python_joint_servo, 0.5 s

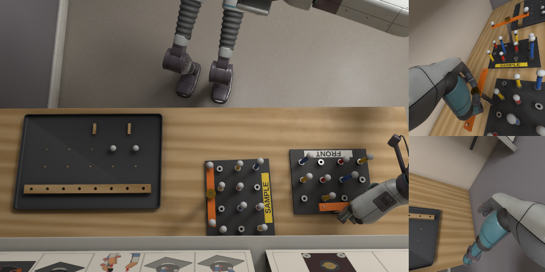R joints 118 64 -42 100 -113 103 -146, 735 -473 317, 0 0 -100, 98 -20 0, 119, tips 21 -14 152, 30 130 154, 6 130 155. L joints 139 88 -89 95 108 -71 -26, 659 588 152, 0 0 -100, -84 54 0, 9, tips 24 -37 132, 26 -76 136, 9 -56 79. Torso joints 292. Camera 854 236 1154, -26 -7 -96, -29 96 0
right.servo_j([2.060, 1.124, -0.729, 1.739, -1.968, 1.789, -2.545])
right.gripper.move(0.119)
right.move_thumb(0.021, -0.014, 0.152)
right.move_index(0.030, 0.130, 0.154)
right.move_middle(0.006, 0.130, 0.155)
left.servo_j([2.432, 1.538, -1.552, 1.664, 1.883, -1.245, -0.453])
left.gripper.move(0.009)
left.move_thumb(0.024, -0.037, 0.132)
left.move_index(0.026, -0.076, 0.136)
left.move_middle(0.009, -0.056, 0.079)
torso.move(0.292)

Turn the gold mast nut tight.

right.servo_j([2.069, 1.129, -0.739, 1.741, -1.962, 1.786, -2.543])
left.servo_j([2.527, 1.369, -1.706, 1.383, 2.235, -1.598, -1.277])
left.gripper.move(0.010)
left.move_thumb(0.024, -0.036, 0.133)
left.move_index(0.026, -0.077, 0.136)
